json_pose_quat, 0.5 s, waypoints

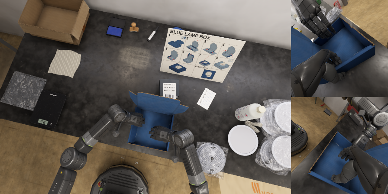R 569 -188 87, 2 -8 -100, 0 100 -8, 67, tips 15 6 124, 21 87 125, 4 88 125, -13 89 122, -27 90 109. L 618 -26 23, 0 8 -100, -2 100 8, 32, tips 15 -24 124, 21 -70 125, 4 -72 125, -12 -70 122, -27 -69 109. Base. Camera 543 -104 1113, 22 5 -97, 22 -98 0
{"right": {"position": [0.569, -0.188, 0.087], "rotation": [0.010, -0.002, 0.999, -0.041], "gripper": 0.067, "thumb": [0.015, 0.006, 0.124], "index": [0.021, 0.087, 0.125], "middle": [0.004, 0.088, 0.125], "ring": [-0.013, 0.089, 0.122], "little": [-0.027, 0.090, 0.109]}, "left": {"position": [0.618, -0.026, 0.023], "rotation": [0.002, 0.011, -0.999, -0.040], "gripper": 0.032, "thumb": [0.015, -0.024, 0.124], "index": [0.021, -0.070, 0.125], "middle": [0.004, -0.072, 0.125], "ring": [-0.012, -0.070, 0.122], "little": [-0.027, -0.069, 0.109]}, "base": [0.000, 0.000, 0.000]}

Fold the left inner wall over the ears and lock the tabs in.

{"right": {"position": [0.531, -0.090, 0.104], "rotation": [0.034, -0.003, 0.999, 0.022], "gripper": 0.045, "thumb": [0.015, 0.014, 0.124], "index": [0.021, 0.075, 0.125], "middle": [0.004, 0.076, 0.125], "ring": [-0.013, 0.076, 0.122], "little": [-0.027, 0.078, 0.109]}, "left": {"position": [0.619, -0.024, 0.023], "rotation": [0.001, 0.008, -0.998, -0.054], "gripper": 0.009, "thumb": [0.016, -0.041, 0.120], "index": [0.020, -0.059, 0.123], "middle": [0.004, -0.064, 0.124], "ring": [-0.012, -0.067, 0.121], "little": [-0.027, -0.067, 0.109]}, "base": [-0.001, 0.000, 0.000]}
